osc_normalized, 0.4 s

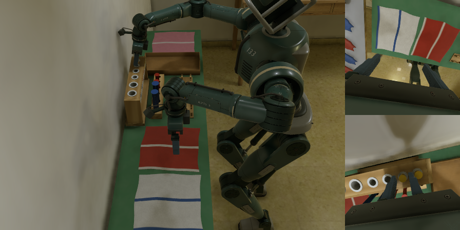R 606 -234 189, 21 1 -98, 1 -100 -1, 31. L 394 367 302, 0 0 -100, 0 -100 0, 110. Base. Camera 346 1184 1195, 5 -72 -69, -100 -3 -4

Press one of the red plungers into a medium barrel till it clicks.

[-0.165, 0.018, 0.130, 0.000, 0.000, 0.000, 0.38, 0.000, 0.000, 0.000, 0.000, 0.000, 0.000, -1.00, 0.000, 0.000, 0.000]
